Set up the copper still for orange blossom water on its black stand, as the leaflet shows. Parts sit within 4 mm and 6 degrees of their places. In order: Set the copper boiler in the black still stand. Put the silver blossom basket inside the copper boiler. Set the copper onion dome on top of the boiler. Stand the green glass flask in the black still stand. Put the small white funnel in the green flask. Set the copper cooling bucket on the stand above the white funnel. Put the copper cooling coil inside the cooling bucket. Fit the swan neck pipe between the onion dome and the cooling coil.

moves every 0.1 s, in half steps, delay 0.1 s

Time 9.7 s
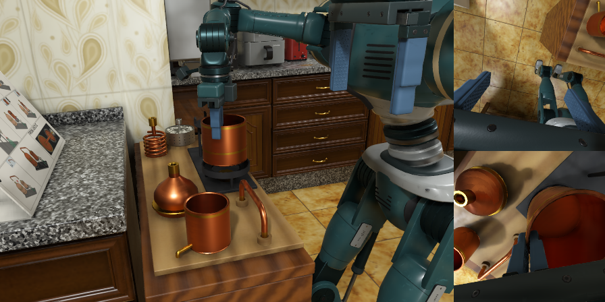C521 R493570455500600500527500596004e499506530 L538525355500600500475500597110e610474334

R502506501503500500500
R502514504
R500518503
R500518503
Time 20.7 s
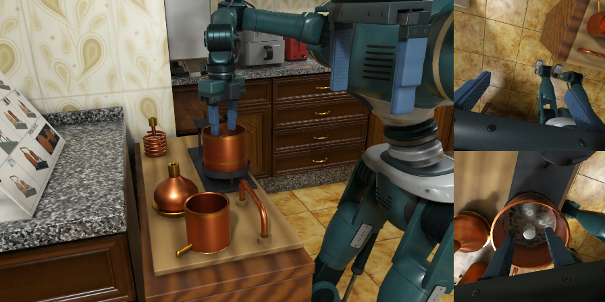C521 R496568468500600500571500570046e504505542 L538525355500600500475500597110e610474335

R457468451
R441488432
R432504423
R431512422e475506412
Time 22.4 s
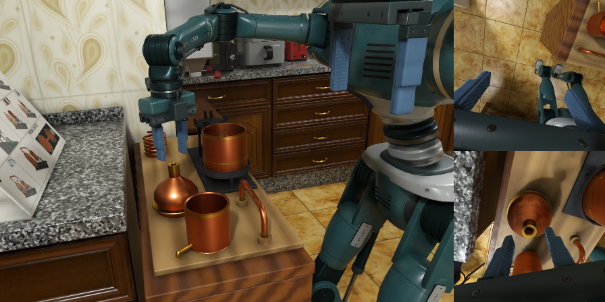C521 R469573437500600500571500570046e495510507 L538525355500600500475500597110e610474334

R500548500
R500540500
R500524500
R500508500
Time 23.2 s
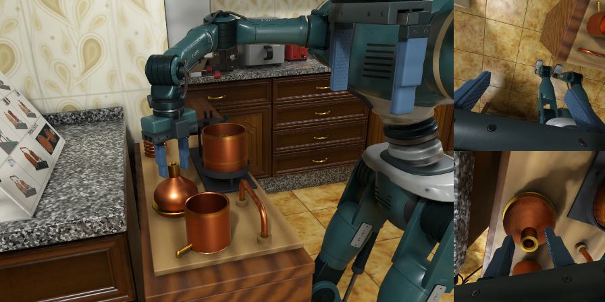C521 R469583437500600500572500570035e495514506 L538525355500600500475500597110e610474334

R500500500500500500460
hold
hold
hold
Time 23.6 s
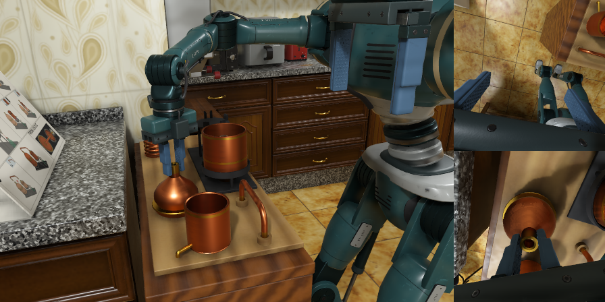C521 R469583437500600500571500570023e495514506 L538525355500600500475500597110e610474334

R500488500
R500466500
R500434500
R501408498
R501392498
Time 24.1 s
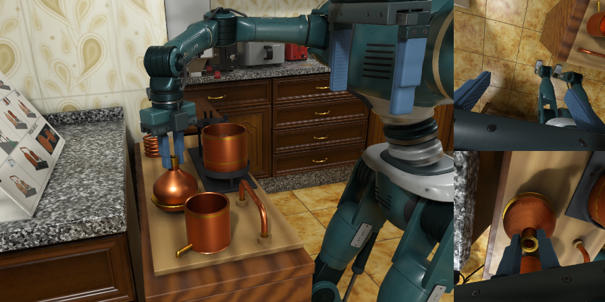C521 R469574437500600500571500570023e496509507 L538525355500600500475500597110e610474334

R502388501
R508392509
R519396519
R536416539e514452542
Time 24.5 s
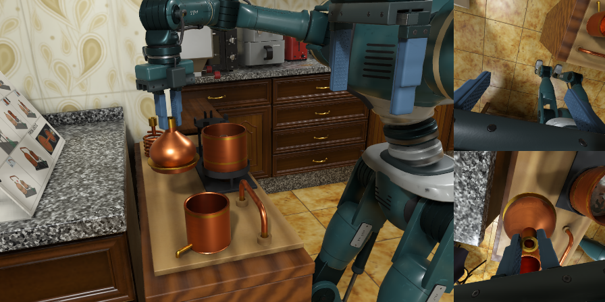C521 R470552438500600500571500570023e497498509 L538525355500600500475500597110e610474334

R552444561e515464571
R566474576e516482589
R571496579e518496593
R571508579e521504590
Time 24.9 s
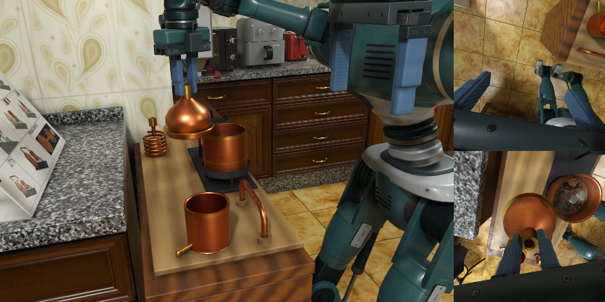C521 R481542451499600500571500570023e501493526 L538525355500600500475500597110e610474334

R568510577e524506585
R559510565e523506569
R544508548
R527504527
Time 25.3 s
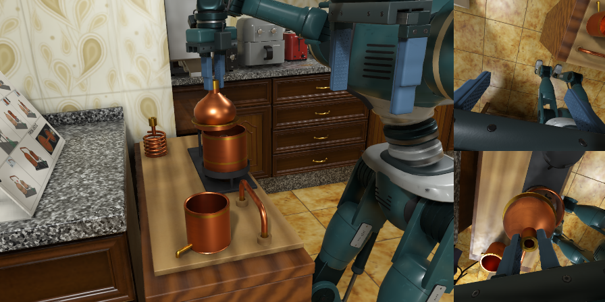C521 R495544467500600500571500570023e506495541 L538524355500600500475500597110e610474334

hold
R500500503
R500500500
hold
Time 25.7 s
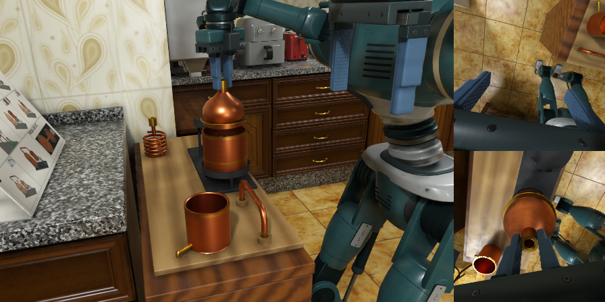C521 R496544468500600500571500570023e506495542 L538525355500600500475500597110e610474334

R500504500
R500512500
R500520500
R500520500
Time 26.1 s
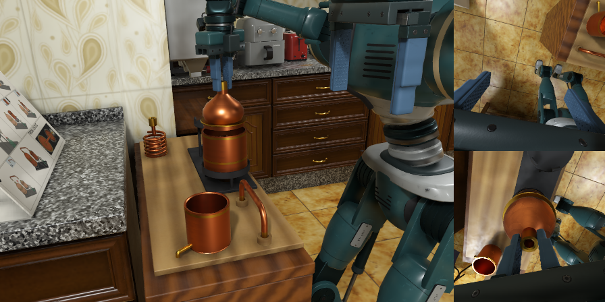C521 R496547468500600500571500570023e506496543 L538525355500600500475500597110e610474334

R500518500
R500516500
R500514500
hold
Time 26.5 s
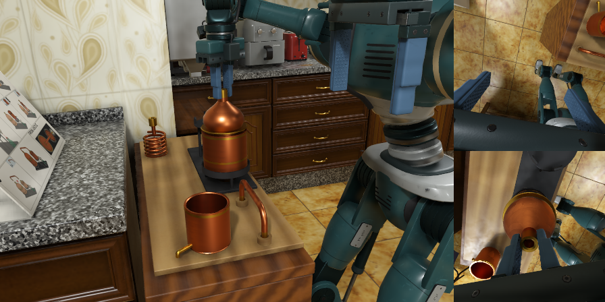C521 R496551468500600500571500570023e506498543 L538525355500600500475500597110e610474334

hold
R500500500501500498513
hold
R503500500500500500500
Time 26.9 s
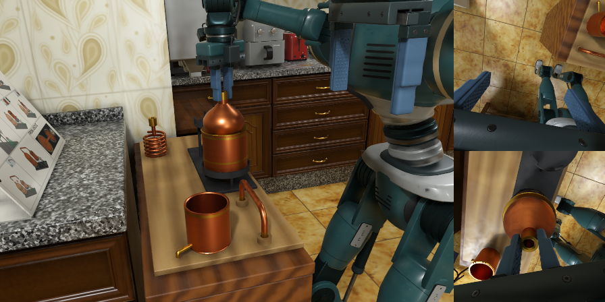C521 R496551468501600501571499570036e505498542 L538525355500600500475500597110e610474334

hold
R500500500
hold
hold
hold
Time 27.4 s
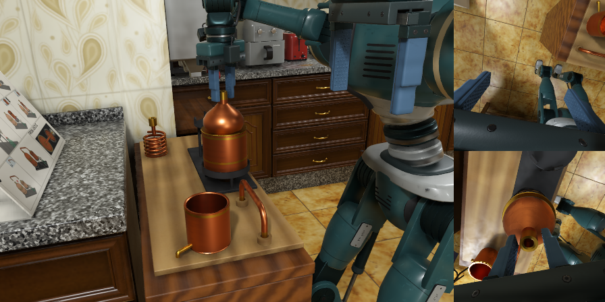C521 R496551468500600500571500570036e505498543 L538525355500600500475500597110e610474334

R500478500500500500508
R500458503
R499452519500504500500
R496464542500508500500
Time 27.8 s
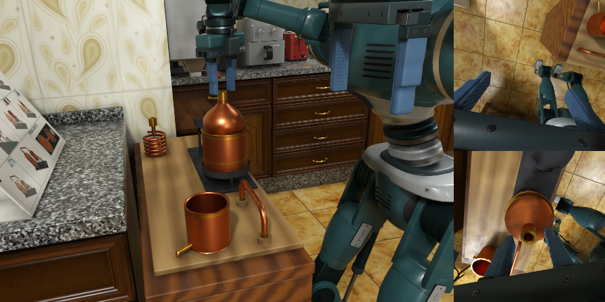C521 R496544469500600500572500569044e507496544 L538525355500600500475500597110e610474334

R491492570500510500500e535506560
R488522591500508500500e543526576
R487540599500508500500e550538581
R487544599501508498500e555540577
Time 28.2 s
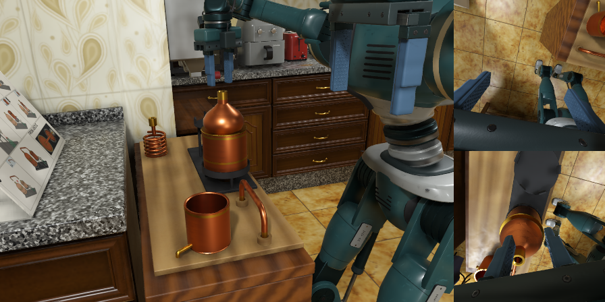C521 R494546486500600500576500565044e515500558 L538524355500600500475500597110e610474334

R487544599501508498500e559540571
R488544598500508500500e563540563
R488542598500508500500
R488542598500508500500
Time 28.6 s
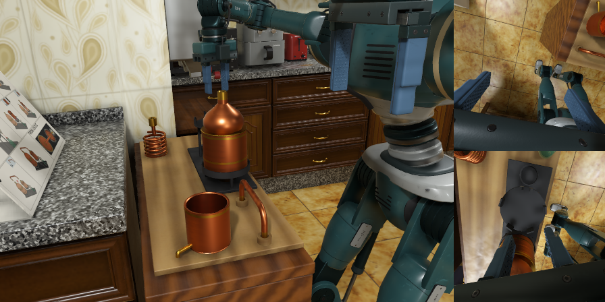C521 R491555507501600500580500560044e529509572 L538525355500600500475500597110e610474334

R487542599502508501500
R487544599502508501500
R489548596503508500500
R488554591501508498500
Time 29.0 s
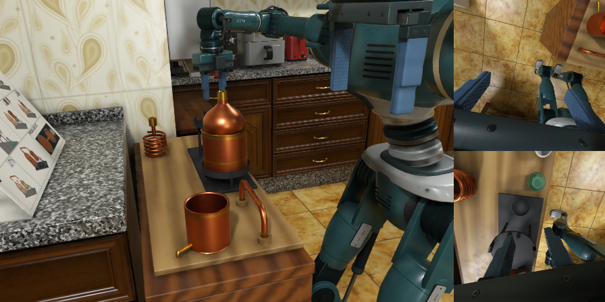C521 R488566530501600500584499555044e542515580 L538525355500600500475500597110e610474334

R489564576500510500500
R492570558502510501500
R496562536502508501500
R498546516
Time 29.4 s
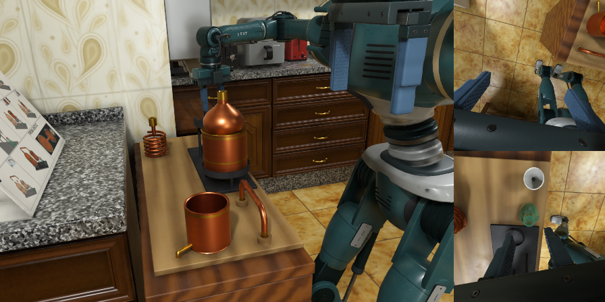C521 R487578540501600500587499550044e549518583 L538525355500600500475500597110e610474334

R499524504
R500508500
hold
hold
R500518500
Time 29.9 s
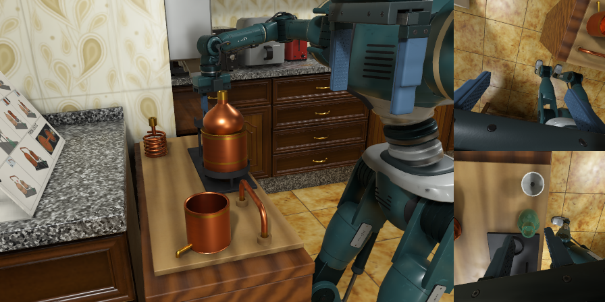C521 R487581541500600500587500549044e549518583 L538525355500600500475500597110e610474334

R500536500
R498542499
R498534499
R500520500
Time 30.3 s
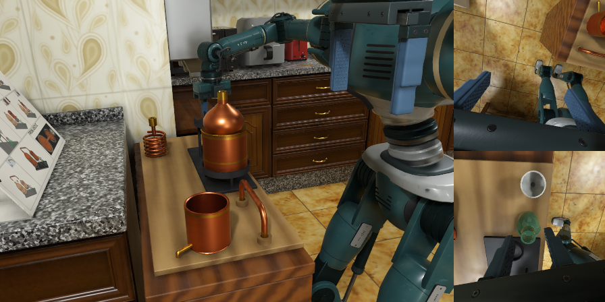C521 R487588541501600500587499550044e547519582 L538525355500600500475500597110e610474334

hold
hold
hold
R500500500500502500472
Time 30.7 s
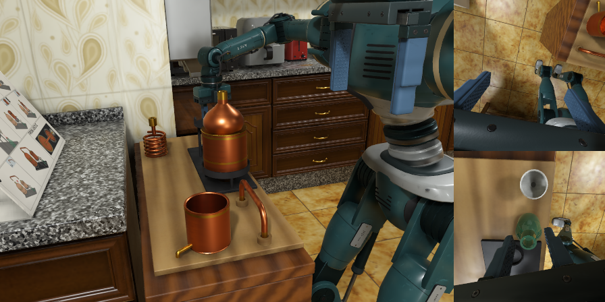C521 R487590541500600500587500549044e547519582 L538525355500600500475500597110e610474334

hold
R500500500500500500500
hold
hold
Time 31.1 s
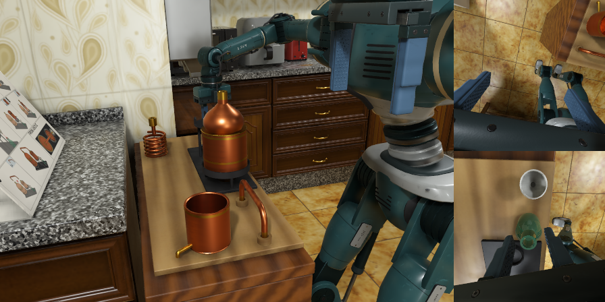C521 R487590541500600500587500549035e547519582 L538525355500600500475500597110e610474334

hold
hold
hold
R500492500500502500500
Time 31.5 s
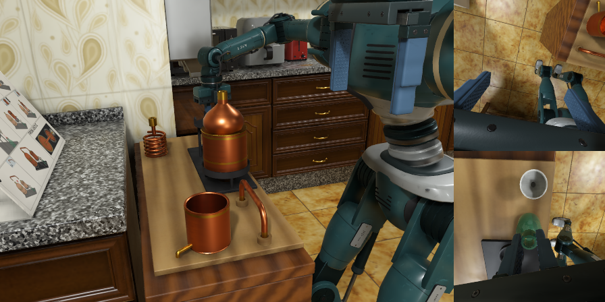C521 R487590541500600500587500549021e547519582 L538525355500600500475500597110e610474334

R500474500500504500495
R498466493500510500500
R493472482500520500500
R486478468500528500500
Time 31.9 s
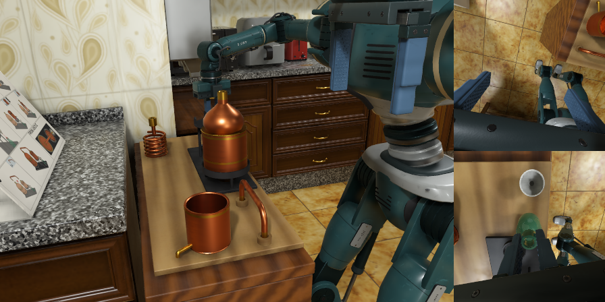C521 R486584539500600500591500542020e547518582 L539525355500600500475500597110e610474334

R477478451500528500500
R475482447500522500500e451486479 Le500500500
R479486455500516500500
R487490473
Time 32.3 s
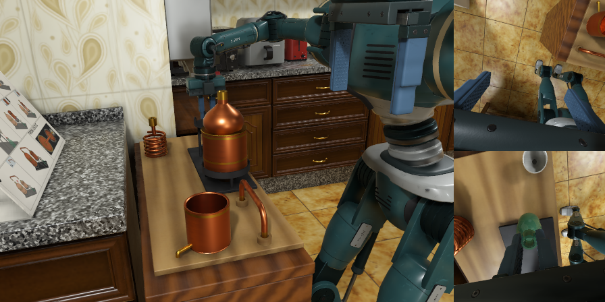C521 R482581529500600500596499526020e538516578 L538525355500600500475500597110e610474334

R495496489
R500500497
R500500500500502500500
hold
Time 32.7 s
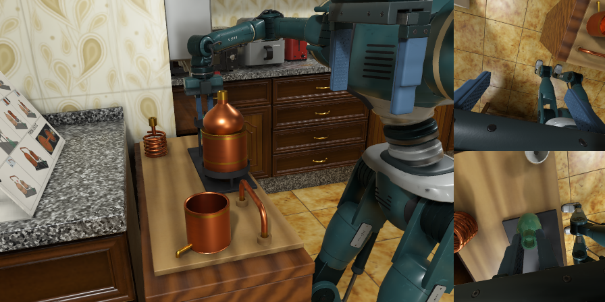C521 R481580528501600500597499525020e537516578 L538525355500600500475500597110e610474334

R500500500
hold
R502502494
R503508482
R506512475
